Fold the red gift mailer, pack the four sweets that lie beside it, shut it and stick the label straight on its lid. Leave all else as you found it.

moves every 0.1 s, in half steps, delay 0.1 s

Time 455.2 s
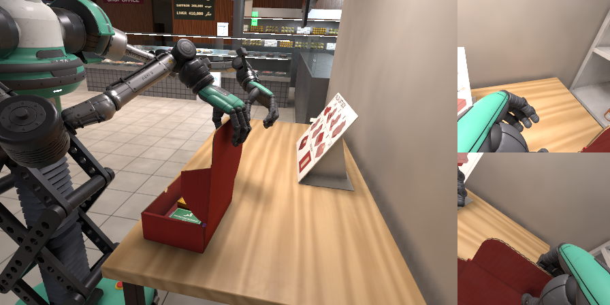C523 R502564411509600497595490471016t515530624i521561625m504563625r488564621l473565610e419545359 L523566455472566430406495532039t515480624i521426625m504426625r487426622l472424609e437534534

R498522498t500503500i500494500m500495500r500496500l500494500 L516596508451502521500
R498518498t500503500i500495500m500495500r500496500l500494500 L508578486456502517500
R498520500t500504500i500494500m500495500r500496500l500494500 L497560466464502515500
R498518500i500495500m500495500r500496500l500494500 L487536450476500511500
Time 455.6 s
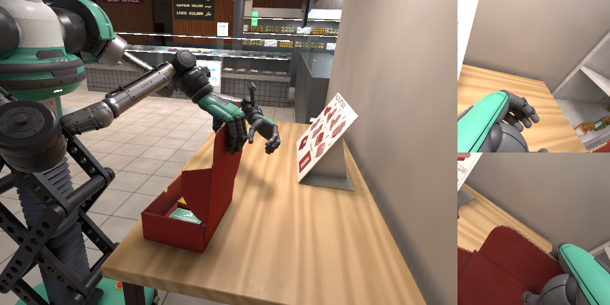C523 R502569411509600497595490471006t515534624i521555626m504556625r488559621l473558610e418547359 L525584454463533413407493536039t515480624i521426625m504426625r487426622l472424609e439547518

Rt500499500m500495500r500496500 L480516441
Rt500507498i500496498m500499499r500491500l500496500 L485504452
Rt502518493i499491495m500498497 L493500476
Rt503529487i499486492m500496496
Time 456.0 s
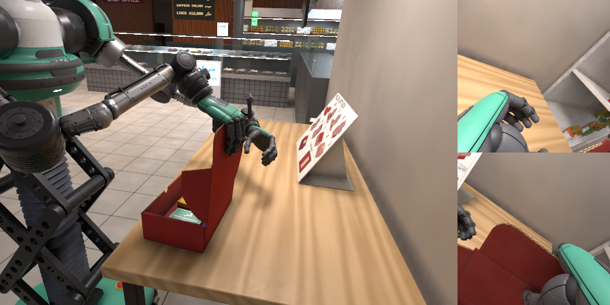C523 R502569411510599496595490472000t515536624i521550625m504552625r487552622l472552610e418547359 L522586444463525411407492537039t515480624i521426625m504426625r487426622l472424609e439552511

Rt504530486i499486493m500495497r501495498l502497499
Ri499485493r501494497l502496498
Rt503528487
hold
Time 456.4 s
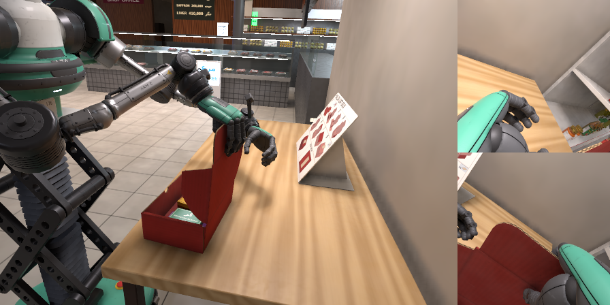C523 R502569411509599496596490472000t516537623i523549624m504551623r487550622l472551610e418547359 L522586444463525411407492537039t515480624i521426625m504426625r487426622l472424609e438552511

Rt503529486i496486493l502498499 L502500500
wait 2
R500514500 L494500504498500496500
R498518500 L480498511498502494500
L460496511498508496500e475510543
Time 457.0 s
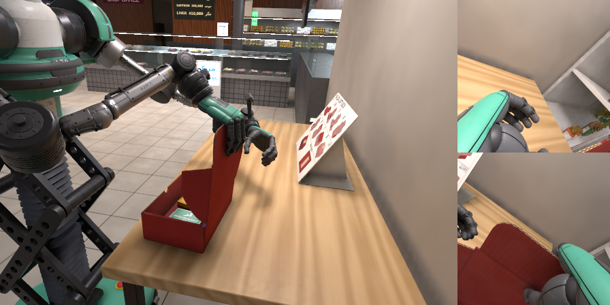C523 R502569411509599496596490472000t516537623i522549625m504550623r487550622l472551609e418547359 L521586444463525411407494537039t515480624i521426625m504426625r487426622l472424609e438552512

L446496508498514500500e473508543
R500518500 L440500494500518502500t500502500
L441500480500520500500t500506501i500498500m500498500r500498500l500498500
L451500465498518500500t500511501i500497500m500497500r500497500l500497500
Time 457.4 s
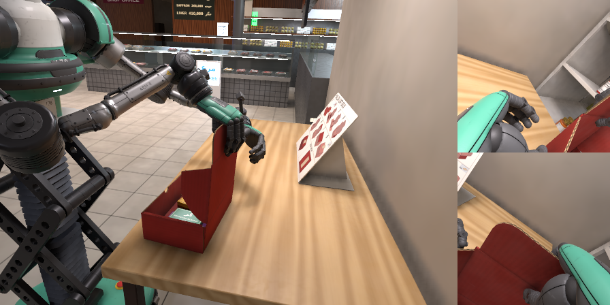C523 R502569411510599496596490472000t516537623i522549625m504550623r487550622l472551609e417547359 L511585446456525414410495544034t515475623i521426625m504426625r487426622l472424609e432554520

L465500455498512500500i500499500m500499500r500499500l500499500
L476502447500506502500t501508501
L486502444t501499501i499500500m500503500r500503500l501503500
Rt503528487i497485493r502494497 L493500454t501491499i500504499m500502499r500505500l501505500
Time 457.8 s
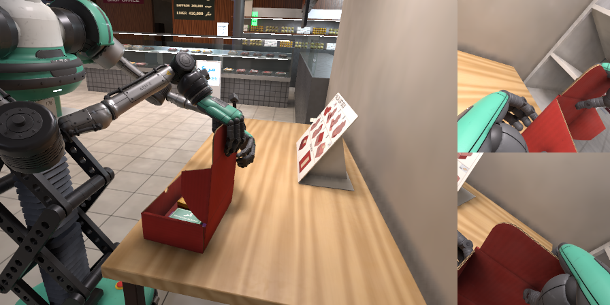C523 R502569411510599496596490472000t516537623i522549625m504550623r487550622l472551609e417547359 L502585437449525418415495552046t514485624i521424625m504424625r487424622l472422609e431556519

L499500466t501484497i500507499m500503499
L501500474500494500500t501493499i500504500m500501500r500503500l500503500
L503502482500490500500t501496500i500504500m500501500r500503500l500503500
R500518500 L504502488500486500500t501498500i500503500m500502500r500503500
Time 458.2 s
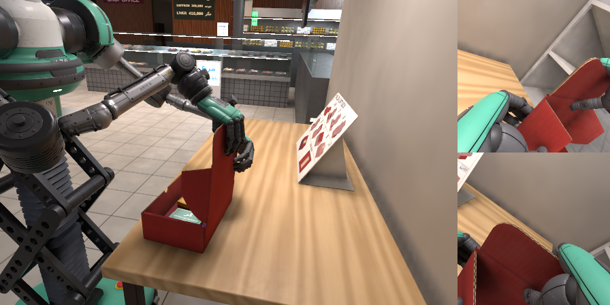C523 R502569411510599496596490472000t515537623i521549625m504550623r488550622l472551609e417547359 L501585430449524417414495551034t514476623i521428625m504427625r487429622l473427609e431558517

L506500490500484498500t501495500l500503500e487502518
L506500492500488500500m500502500r500502500e492500514
L508500492500492500500t501495499i500501500m500502500r500502500l500502500
L508502492t501494499i500502500m500503500r500502500l500502500
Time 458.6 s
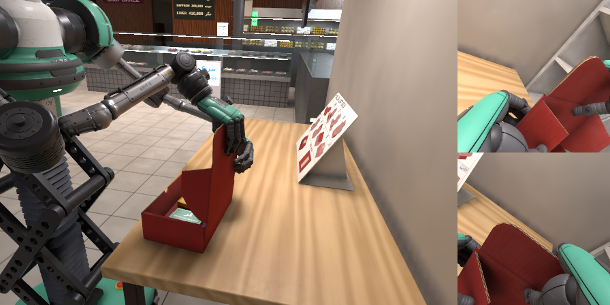C523 R502569411510599496596490472000t515537623i521549625m504551623r488550622l472551609e417547359 L502585428457525413410496543030t515474624i521431625m504429625r487432622l473430609e429559519

L508502492t501493499i500503500m500503500r500502500l500502500
L506502494t501493499i500504500m500503500r500502500l500502500
Lt501492498i500504499m500503499r500502500l500502500
Lt501491498i500505499m500503499r500503500l500503500
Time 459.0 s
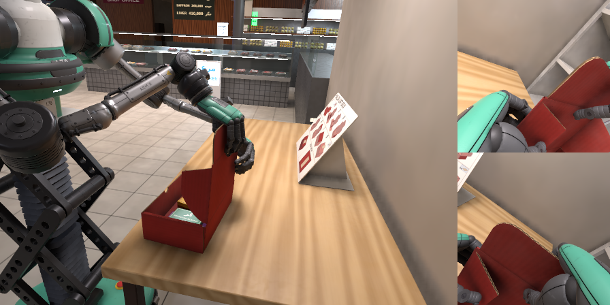C523 R502569411510599496596490472000t515537623i521549625m504551623r488550622l472551609e418547359 L503585426459525412409496541022t515470623i521434625m504432625r487434622l473432609e429559518

Lt501491498i500504499m500503500
Lt501491498i500504500m500503500r500502500l500502500
L504500500t501491498i500504500m500503500r500502500l500502500
Lt501491497i500504499m500504499r500503500l500503500
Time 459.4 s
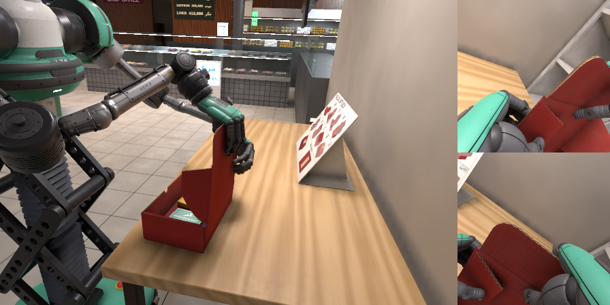C523 R502569411510599496596490472000t515537623i521549625m504551623r488550622l472551609e418547359 L503586426459525412409496541011t515464622i521439624m504436624r487437622l472435609e429559518

Lt501490497i500505499m500504500r500503500l500503500
L502500502500504500500t501488496i499506498m500504499r500503500l500503500
L500500504500508500500t502487495i499507498
Ri499486493l503497499 L500500504500510500500t501489496m500503499r500502500l500502500
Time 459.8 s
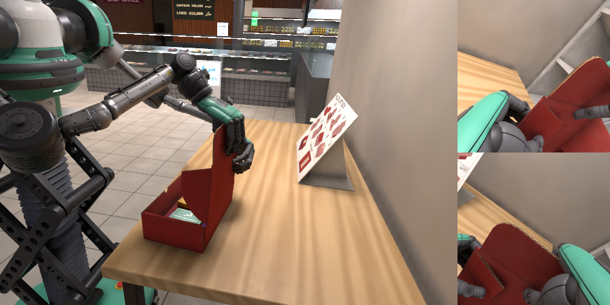C523 R502569411510599496596490472000t515537623i521549625m504551623r488550622l472551609e418547359 L503585426458525413409496542006t515461622i521440624m504440624r487441622l472439609e429559518

L500500506500510502500t501494498i500505499m500502500
L498500506500510502500t500498500i500502500m500501500r500501500l500499500
L496502508500510500500t500501500i500501499m500501499r500500499
L496502512500510500500t500502500i500501499m500500499r500500499l500498500
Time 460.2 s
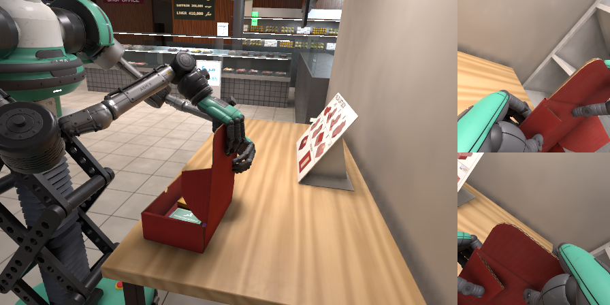C523 R502569411510599496596490472000t515537623i520549625m504550623r488550622l472551609e418547359 L503585427452525416412496548007t516460622i521438625m504439625r487440623l472440609e431558516

L497502518t500499500i500504499m500503499r500502499l500501500
L497502524t500499500i500505499m500504499r500502499l500499500
L497502530t500501499i500503498m500502498r501500499l500497500
Rt504529486i500486493m501496498r500496498l500499499 L501502542t500511500i500497498m501495498r501493499l500488500
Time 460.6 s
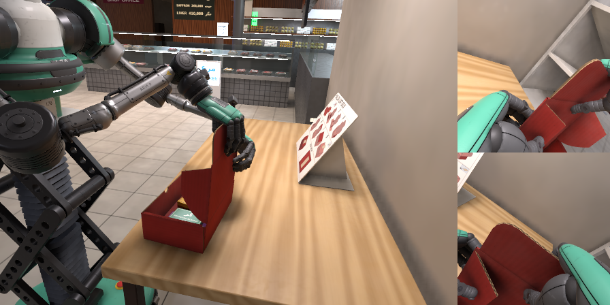C523 R502569411510599496596490473000t515537623i520549624m504550623r488550622l473551609e418548359 L502585429449525418414496552014t515463623i521433626m503434626r487437623l472439609e432557516

L506502554t500521501i500490499m501491498r500485499l500486501
L512504562t500523501i500490499m501489498r501487498l500488500
L516504570t500511501i500492500m501491499l500492500
Rr501495498l502498499 L519502587t500502500i500498500m500497500r500499500
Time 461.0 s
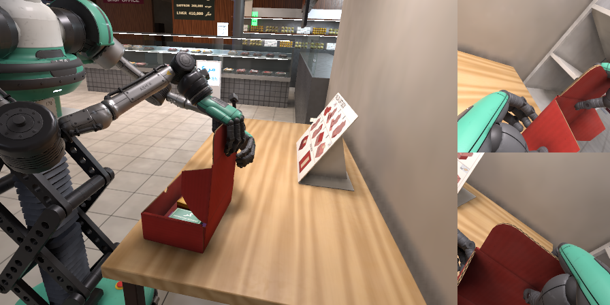C523 R502569411509599496596490472000t515538623i520549625m505551623r487550622l471552609e418548359 L503585440449525418415496552043t515482624i521423625m504424624r487423622l472425610e431556520

L519502599i500502500m500501501
L512500570t500498500i500503500
L505500526i500502501m500502501
Le506492502
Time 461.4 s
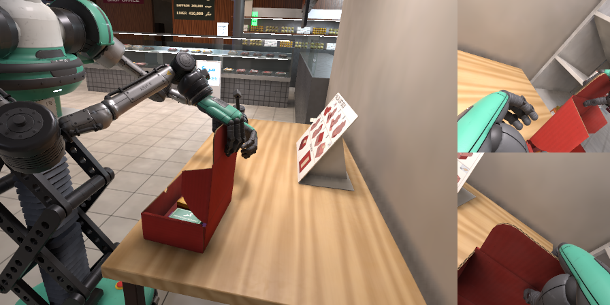C523 R502569411509599496596490472000t515538623i520549625m505551623r487550622l472552609e418547359 L506585457449525418414496552047t515484624i521422625m504422625r487422622l472421610e431554524

hold
Ri499485493m500495498r501494497l503499500
L498504498500502496500t500498501i500503500m500503500r500503500l500501499
L480508493495506476500t500492501i500509500m500508500r500508500l500506499
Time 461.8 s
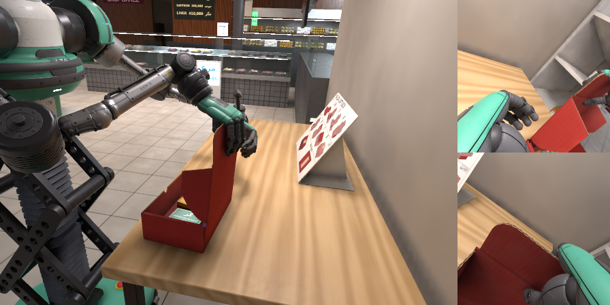C523 R502569411509599496596490472000t515538623i521550625m505551623r487550622l472552609e417547359 L506585458449525418415496552045t515483624i521423626m504423625r487422622l472421610e431553524

L460514487493510454500t500489500i500513500m500512500r500512500l500511500
L452516491490512442500t500488500i500513500m500512500r500512500l500513500
L456516499490512438500t500488500i500510500m500512500r500512500l501512500
L460516505492514438500t500493500i500507500m500505500r500505500l501506500
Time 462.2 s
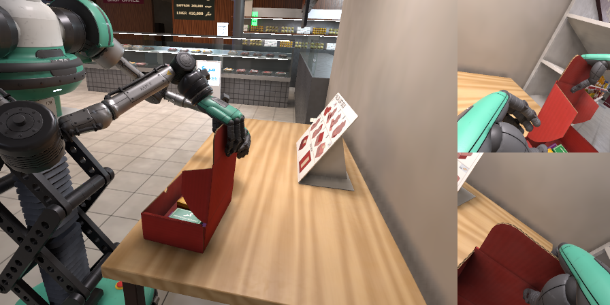C523 R502569411509599496596490472000t516538623i523549625m505550623r487550622l474552609e417547359 L499588456452535420421522557023t515473625i521435626m504435625r487434622l472432609e426557526

Ri496484492r502494497l500498499 L462516507494516440500t500495500m500504500r500505500l500504500
L464516509494518440500t500497499i500504499r500502500e480512507
L464516507494518442500t500492497i500505498m500504499l500502500e484508506
L464518501496520442500t499499500i500500499m500501500
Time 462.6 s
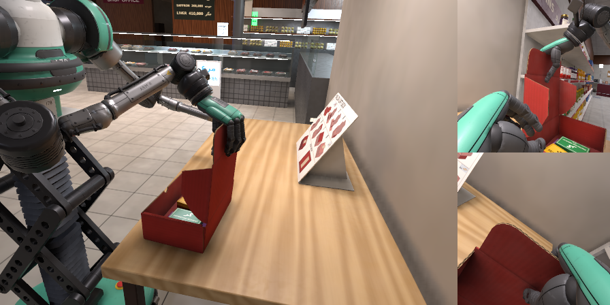C523 R502569411510599496596490472000t516538623i522549625m505550623r488550622l473552609e418547359 L491592458464551422445556562008t516465625i521443626m504442626r487441622l472439609e420561527

L464516493496524442500
L461520481498526442500i500497501
Rt502522491i498488494m500496498r501496498 L461522471498526444500t500501500i500499501
R500510500t501508497i499496498m500499499r500499499l501500500 L465530463499524454500
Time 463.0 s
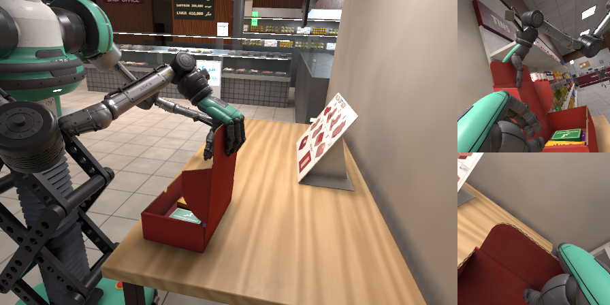C523 R502569411509599496596490472000t516538623i522549625m505550623r488550622l473552609e418547359 L483596457476562425484573566006t515464625i521443625m504443625r487442622l472440609e417563527

R500504500t500499500i499501500m500501500r500501500l500501500 L469536463497520464500
R500502500t500499500i499501500r500501500l500502500 L483536476497512480500
R500500500502500496500t500499500i500502500m500502500r500502500l500502500 L494532492500504492500
R496484496498500486500t500499500i500502500m500503500r500503500l500503500e493498482 L500526500
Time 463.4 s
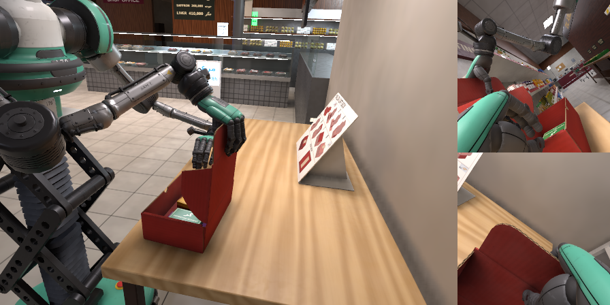C523 R502569411509600496595490472001t516535624i522551625m505552623r488552622l473553609e418547359 L477603450484566427514575565006t515464624i521442626m504443625r487442622l472440609e416566523

R492464494493500474500t500496500i500508500m500507501r500507500l500506500 L500520500
R490452492491500466500t500495500i499509500m500508501r500508500l500506500 L500510500
R490452494491500464500t499497500i499508500r500508500l500507500
R492454494491500466500t499500501m499504501l500506500 Li500502499
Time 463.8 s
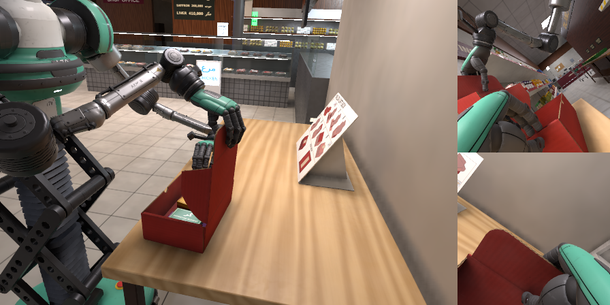C523 R501563410525596492593474473011t516531624i522557625m505558624r488558622l473559609e416547355 L477606450485567427515575565008t515464624i521441626m504441626r487442622l472440609e417566521

R494458494491500468500t500503501i499499501m499499501r500496500l500497500 Lm499502499
R496474498493500480500t500506501i499497501m499497501r500495500 Li500503499
Rt500507500i500496500m500495500r500495500l500495500 Lm500503499
Rt500507500i500494500m500495500r500495500l500496500
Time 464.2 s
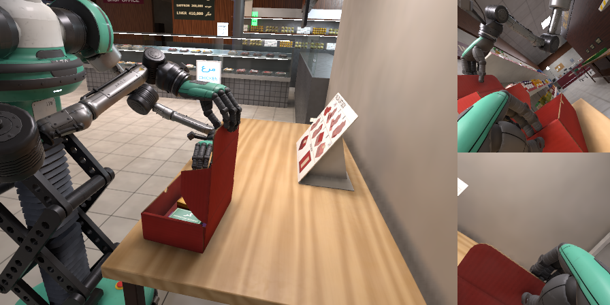C523 R500554409545588487585453475012t515533625i521560626m504560625r488558622l473560609e413547351 L477606450485567427515575565008t515464624i521441626m504441625r487442622l472440609e417566521

R502500500t500501499i500494500m500495500r500495500l500500499 Li500504499
Ri500494500m500495500r500495500l500500499
Rt501510497i500497498m500499499r500495500l501498499 Lm500503499
Rt502524493i499492496m500497498l500499500
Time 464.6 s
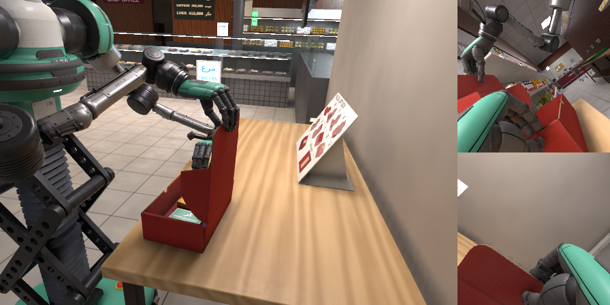C523 R500554409545588487585453476005t515533625i521554626m504553625r488553622l472559609e414547351 L477606450485567427515575565007t515464624i521442625m504442625r487442622l472440609e417566521

Rt504535486i499487494m501495497r500496498
Rt504536483i499486493m501494496r501493496l500498500 Li499504499
Rt504533484i499485493m501493496r501491496l501497499
R500496500r501492496
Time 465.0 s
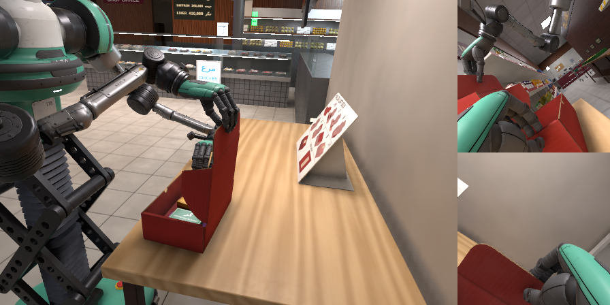C523 R500554409545588487585453476000t515538625i521552625m504553624r487553623l472560609e414547351 L477606450485567427515575565007t515464624i521442625m504442625r487442622l472440609e417566521

Rl501497499 Li500504499m500503500
Rr502492496l500498500
hold
Li500504499m500503499
hold
R494500502498502488500l501497499 L498512500
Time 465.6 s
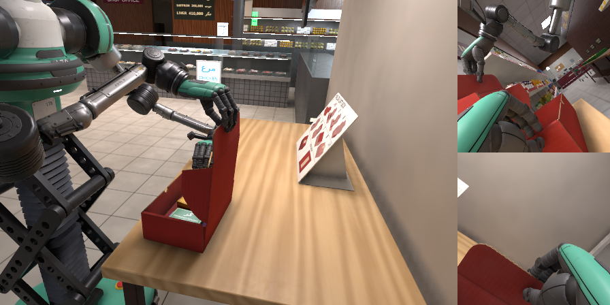C523 R500554409545589487585454476000t516538625i524551625m505552624r487552622l473558609e414547351 L477606450485566427515575565006t515464624i521442626m504442626r487442622l472440609e417566521

R482506505493502472500e482510487 L498516500i500504499
R470514509489500460500e473516483 L498516500
R468518509487500454500e472522487 L498516500i500506498
R468524511487502454500e472526493 Lm501505499
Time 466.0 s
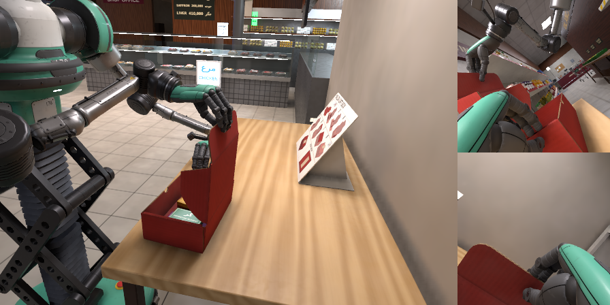C523 R497554410559579483576439478000t516538625i524551625m505552624r487552622l473558609e410549349 L477606450485566427515575564008t515464624i521441626m504441626r487442622l472440609e417566521

R472532511487502454500e474526499
R474540509487502454500e478524503
R476550507487502456500i495485493r502491495 Li499507498m500506498
R482556507487502458500
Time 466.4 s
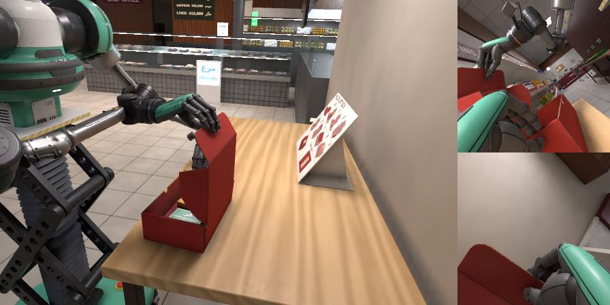C523 R490557411581553477551415485000t516539624i524552625m505553624r487553623l473558609e405553347 L477606450485566426515575564008t515464624i521441626m504441626r487442622l472440609e417566521

R488560504489502458500 Li499508497
R496554502491500466500t501516494i497492497m500497499r500495498l500501500
R502542500493500478500t501500500i501500500m500500501r499501501
R504532500496500488500t500499500i501501500m500501500r500502501l500502500 Li500508498m500506498
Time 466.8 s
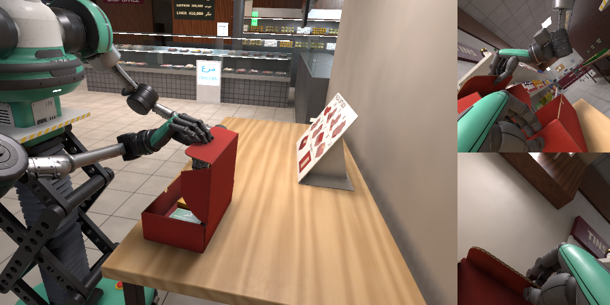C523 R487565412593524473523403493000t516539624i524551625m505552624r488552621l474556608e403558351 L477606450485566426515575564007t515464624i521442625m504442626r487442622l472440609e417566521

R504530500t500499500i501502500m500502500r500503500l500503500
R502528500t500501499i500499499m500500499r501500500l500501500
R502528500t500500499i500499499m500500499r500500499l500501500 Li500509497m501507497
R506508498502500512500t500495500i500503499m500504500r500504500l499505500 Lm501507498
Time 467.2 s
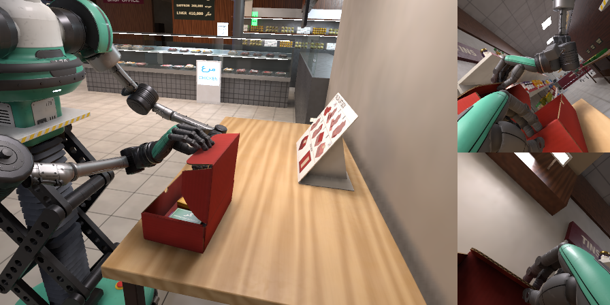C523 R487570412595518473517402495003t516538625i525555625m505556625r487555622l474559608e402560354 L477606450485566426515575564007t515464624i521442626m504442625r487442622l472440609e417566521

R512474498507500528500t500488500i500511500m500509500r500513499l499511501e503484478
R498452502511500538500t500494500i497506499m500507500r500510500l499506501e503480472
R466452515511500538500t499493500i496510499m499511500r500510499l499508500e495490478
R451458523509500536500t499491500i496512500m499514500r500509500l500510500e494500492
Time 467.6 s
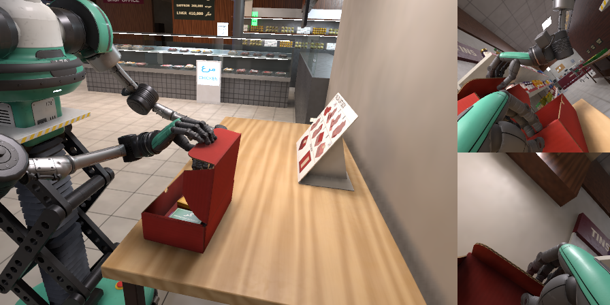C523 R488566413590534474533406490020t516529624i525564625m505564625r487565622l473567609e403558350 L477606450485566426515575564006t515464624i522442626m504442625r487442622l472440609e417566521

R459452527511500536500t500486500i498517500m499516500r500513500l500515500e504500506
R483442527511502538500t500487500m500510501r500511500l500509500e521496519
R509432526511500540500t500492500i500505500m500503500l500506500e537490535 Li499509497
R533432525511500540500i500500501l500502500e547484545
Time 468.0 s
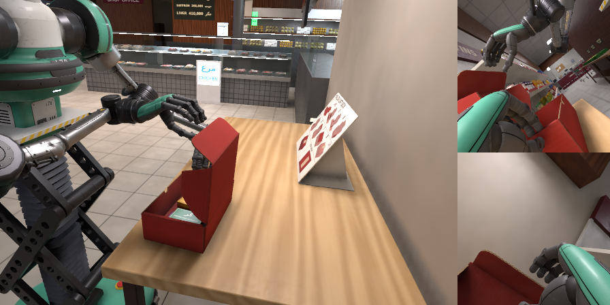C523 R479557418578559477556419483049t515517624i521581625m504580625r487579622l473581609e404557351 L477606450485566426515575564006t515464624i522442626m504443625r487442622l472440609e417566521

R549436523511500538500 Lm500506497
R561450520509500534500
R571472516509498530500
R574494510507498524500 Li499509497m500506498
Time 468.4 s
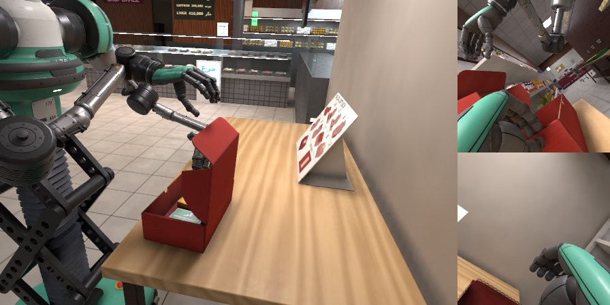C523 R487544423558579483576439478052t515513624i521581626m504580625r487581622l473583609e414553362 L477606450485566426515575564006t515464624i521442625m504443625r487442622l472440609e417566521

R568512504504500516500
R558526502504502510500m500500501e512490516
R548536501504500506500e506494508 Lm500506498
R534534499502500504500
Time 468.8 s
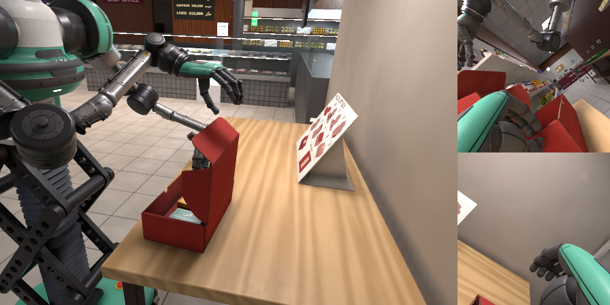C523 R500546425546587486584452476052t515513624i521581626m504580625r487581622l473583609e419550368 L477606450485566426515575564006t515464624i521442625m504442625r487442622l472440609e417566521

hold
hold
hold
hold
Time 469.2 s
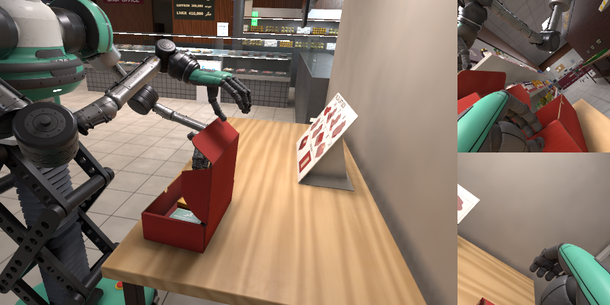C523 R504550425545588487585453475052t515513624i521581626m504580626r487581622l473583609e419550369 L477606450485566426515575564006t515464624i521442625m504442625r487442622l472440609e417566521

R504502500
R496510502
R482524507500500504500
R470532509
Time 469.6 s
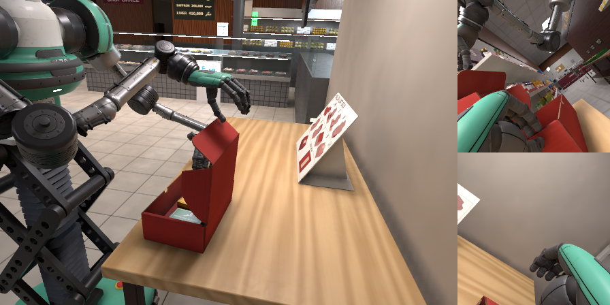C523 R503551425545588487585453475052t515513624i521581626m504580626r487581622l473583609e419550369 L477606450485566426515575564006t515464624i521442625m504442625r487442622l472440609e417566521

R464528511
R460528511502500502500
R460528511502500504500
R464532511500500504500t500498500
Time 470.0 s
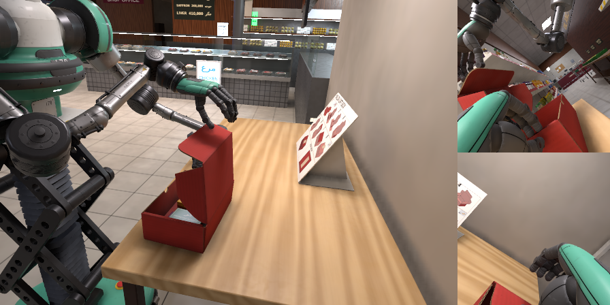C523 R494557427543589488586455475050t515515624i521581626m504580626r487581622l473583609e415554368 L477606450485566426515575564006t515464624i521442625m504442625r487442622l472440609e417566521

R466536511t500497500
R468538511500500502500e486514494 Lm501506498
R468540511
R470540509500500502500t500495501 Li500510496m501506499
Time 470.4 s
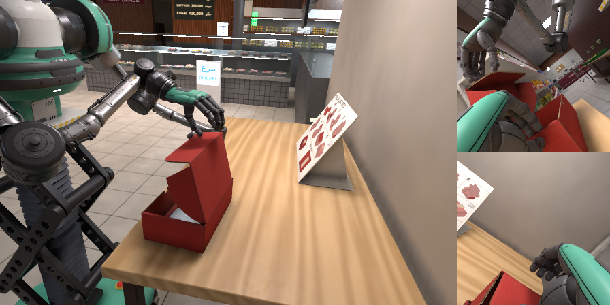C523 R487564430542590488586456475050t515515624i521581626m504580626r487581622l473583609e412558367 L477606450485566426515575564006t515464624i521442625m504442625r487442622l472440609e417566521

R470540509
R472542509t500501500i500499500m500499500r500498500l500498500
R476546509t500508499i500496499m500497499 Li499509497m500506498
R480548507498500498500t500514498i500493499m500496499
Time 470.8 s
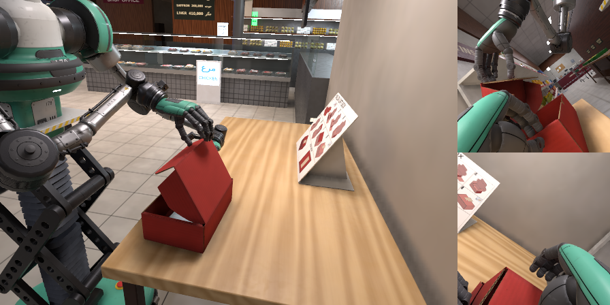C523 R480572431541590488587457475050t516515625i521580626m504580626r487580622l473582609e408562367 L477606450485566426515575564006t515464624i522443625m505443626r487442622l472440609e417566521

R480550507498500496500t500498500i500499500m500499500
R480552507496500490500t499494501r500499500l500499500e482512493
R480552507493502480500t500490501e482512493 Lm500505498
R486540504493500480500t500495501r500499500
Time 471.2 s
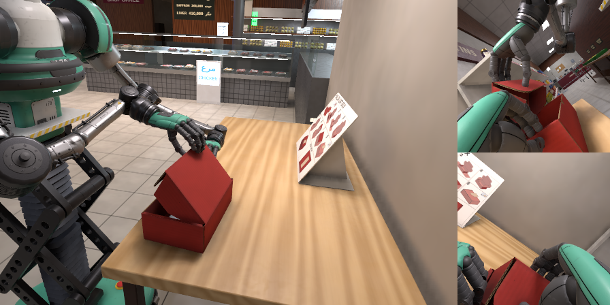C523 R475582433546588487584452476046t515517624i521578625m504578625r487579622l473581609e403565366 L477606450485566426515575564006t515464624i521443625m504443625r487442622l472440609e417566521

R494522502
Lm499505498
hold
Rt500501500i500499500 Li499509497
R502508500498502494500
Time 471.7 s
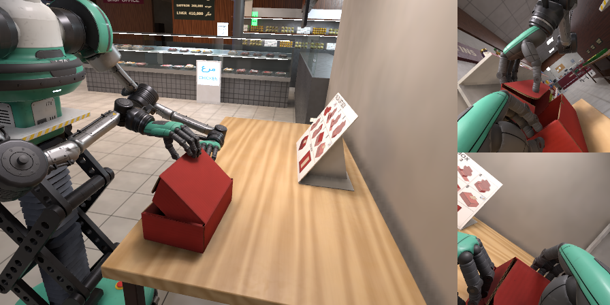C523 R473585434552584485581446477049t515513625i521578625m504578625r487578622l473580609e401566365 L477606450485566426515575564006t515464624i521443625m503443625r487442622l472440609e417566521

R498518500496502488500i501500500 Lm501505499
R494524502495500482500i500501500m500501500r500501500l500502500
R494526500495500480500i500502500r500502500 Li500509497
R494526500493500480500t500499500m500502500l500502500
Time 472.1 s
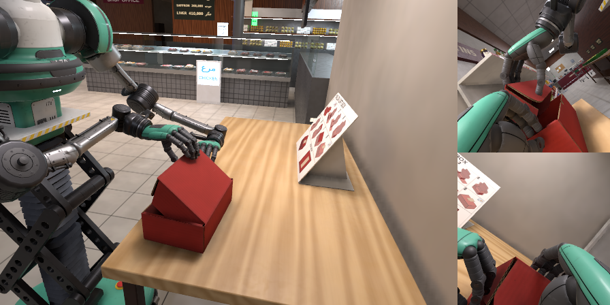C523 R471588434558580483576440478049t515514625i521578625m504578625r487579622l473581609e400567366 L477606450485566426515575564006t515464624i520443625m503442625r487442622l472440609e417566521

R494528500493500480500
R496528502493500482500i500501500 Lm501505498
R496528502493502482500
R496524500496502484500t500504500i500498500m500499500r500495500l500495500
